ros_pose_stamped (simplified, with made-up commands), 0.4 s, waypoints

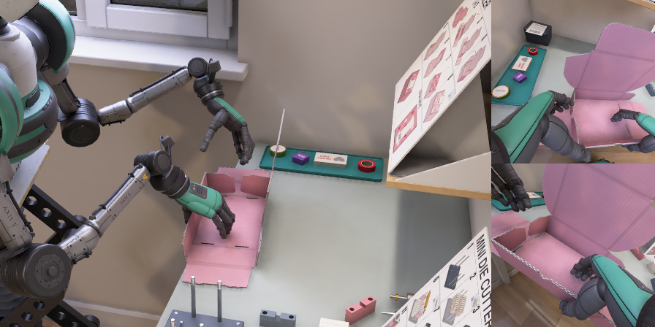R 421 60 821, 1 22 -97, 100 0 1, 55, tips 17 13 124, 21 84 126, 5 84 126, -10 83 121, -28 87 110. L 456 236 911, -18 -71 -68, -94 -7 32, 90, tips 15 6 125, 21 -99 126, 4 -99 125, -13 -100 122, -27 -97 106. Base. Camera 504 -1256 1704, 0 88 -48, 100 1 2
right_pose: {position: {x: 0.4213, y: 0.0601, z: 0.8207}, orientation: {x: -0.702, y: -0.703, z: -0.082, w: 0.076}}
right_gripper: {position: 0.0555}
right_thumb: {thumb_x: 0.0168, thumb_y: 0.0133, thumb_z: 0.1245}
right_index: {index_x: 0.0210, index_y: 0.0839, index_z: 0.1257}
right_middle: {middle_x: 0.0046, middle_y: 0.0837, middle_z: 0.1260}
right_ring: {ring_x: -0.0098, ring_y: 0.0832, ring_z: 0.1213}
right_little: {little_x: -0.0279, little_y: 0.0865, little_z: 0.1096}
left_pose: {position: {x: 0.4557, y: 0.2362, z: 0.9108}, orientation: {x: 0.712, y: -0.579, z: 0.166, w: 0.361}}
left_gripper: {position: 0.0899}
left_thumb: {thumb_x: 0.0149, thumb_y: 0.0058, thumb_z: 0.1246}
left_index: {index_x: 0.0213, index_y: -0.0994, index_z: 0.1255}
left_middle: {middle_x: 0.0045, middle_y: -0.0988, middle_z: 0.1248}
left_ring: {ring_x: -0.0126, ring_y: -0.0995, ring_z: 0.1219}
left_little: {little_x: -0.0272, little_y: -0.0974, little_z: 0.1059}
base: {forward: 0.0000, left: 0.0000, turn_left: 0.000}

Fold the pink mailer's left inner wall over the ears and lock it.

right_pose: {position: {x: 0.4187, y: 0.0605, z: 0.8134}, orientation: {x: -0.703, y: -0.703, z: -0.073, w: 0.085}}
right_gripper: {position: 0.0524}
right_thumb: {thumb_x: 0.0169, thumb_y: 0.0154, thumb_z: 0.1244}
right_index: {index_x: 0.0210, index_y: 0.0838, index_z: 0.1257}
right_middle: {middle_x: 0.0045, middle_y: 0.0809, middle_z: 0.1269}
right_ring: {ring_x: -0.0098, ring_y: 0.0830, ring_z: 0.1213}
right_little: {little_x: -0.0279, little_y: 0.0864, little_z: 0.1096}
left_pose: {position: {x: 0.4502, y: 0.2559, z: 0.9026}, orientation: {x: 0.731, y: -0.608, z: 0.187, w: 0.246}}
left_gripper: {position: 0.0682}
left_thumb: {thumb_x: 0.0150, thumb_y: -0.0059, thumb_z: 0.1247}
left_index: {index_x: 0.0213, index_y: -0.0876, index_z: 0.1256}
left_middle: {middle_x: 0.0045, middle_y: -0.0862, middle_z: 0.1251}
left_ring: {ring_x: -0.0126, ring_y: -0.0881, ring_z: 0.1219}
left_little: {little_x: -0.0272, little_y: -0.0867, little_z: 0.1092}
